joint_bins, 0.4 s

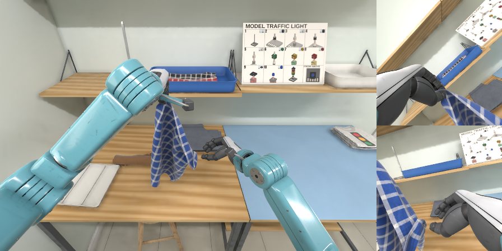R joints 26 14 -23 108 22 -55 64, 559 -61 1071, 29 76 -58, 95 -29 10, 22, tips 15 28 124, 21 65 125, 4 65 125. L joints 69 13 -46 109 6 -97 48, 577 72 1263, 52 1 -85, -85 -1 -52, 0, tips 15 -43 123, 21 -54 125, 4 -54 124. Torso joints 404. Base. Head 0 34. Camera 127 0 1479, 83 0 -56, 0 -100 0

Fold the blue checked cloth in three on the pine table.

128 128 128 128 128 128 128 105 128 122 128 128 134 128 128 134 128 128 128 128 128 128 128 128 0 128 128 128 128 128 128 128 128 128 128 128 128 128 128 128
